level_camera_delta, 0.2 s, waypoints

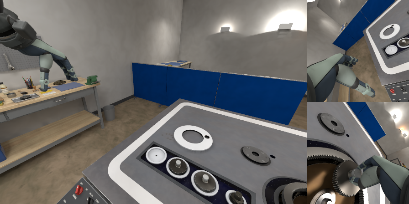R 710 552 297, 1 100 0, 58 0 81, 10, tips 12 25 104, 12 56 105, 5 38 53, -9 36 47. L -265 103 356, 0 100 0, -22 0 -97, 81, tips 13 10 103, 18 -89 104, 3 -89 105, -11 -90 102. Base. Camera 642, 0 42 91, 100 0 0

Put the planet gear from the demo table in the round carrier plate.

R500500500500499500490t503528488i505473488m500500500r500499501 L498500500500500500500 B501500500
